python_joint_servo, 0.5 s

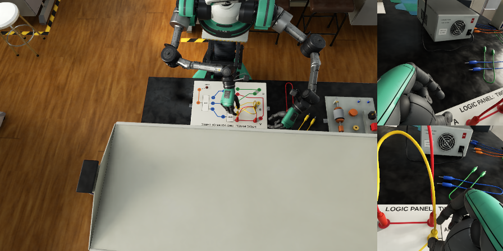R joints 86 13 -78 96 32 -80 107, 574 127 83, 16 45 -88, 95 -30 2, 13, tips 15 27 124, 15 66 125, 6 44 74, -10 40 66, -22 39 59. L joints 68 63 -46 78 109 -57 14, 631 300 110, -5 -71 -71, -100 4 4, 12, tips 15 -27 124, 16 -66 125, 6 -44 74, -10 -40 66, -21 -39 60. Torso joints 167. Base. Camera 1227 91 1396, -37 -14 -92, -17 98 -8
right.servo_j([1.496, 0.219, -1.354, 1.672, 0.551, -1.395, 1.868])
right.gripper.move(0.013)
right.move_thumb(0.015, 0.027, 0.124)
right.move_index(0.015, 0.066, 0.125)
right.move_middle(0.006, 0.044, 0.074)
right.move_ring(-0.010, 0.040, 0.066)
right.move_little(-0.022, 0.039, 0.059)
left.servo_j([1.184, 1.098, -0.810, 1.369, 1.910, -0.986, 0.236])
left.gripper.move(0.012)
left.move_thumb(0.015, -0.027, 0.124)
left.move_index(0.016, -0.066, 0.125)
left.move_middle(0.006, -0.044, 0.074)
left.move_ring(-0.010, -0.040, 0.066)
left.move_little(-0.021, -0.039, 0.060)
torso.move(0.167)
base.move(0.000, 0.000, 0.000)

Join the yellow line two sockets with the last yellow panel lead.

right.servo_j([1.494, 0.309, -1.317, 1.787, 0.588, -1.421, 1.845])
right.gripper.move(0.018)
right.move_thumb(0.015, 0.023, 0.124)
right.move_index(0.015, 0.070, 0.125)
right.move_middle(0.006, 0.044, 0.073)
right.move_ring(-0.010, 0.040, 0.065)
left.servo_j([1.411, 1.059, -0.987, 1.359, 1.425, -1.208, 0.608])
left.gripper.move(0.009)
left.move_thumb(0.015, -0.030, 0.124)
left.move_index(0.016, -0.062, 0.124)
left.move_ring(-0.010, -0.041, 0.065)
left.move_little(-0.021, -0.039, 0.059)
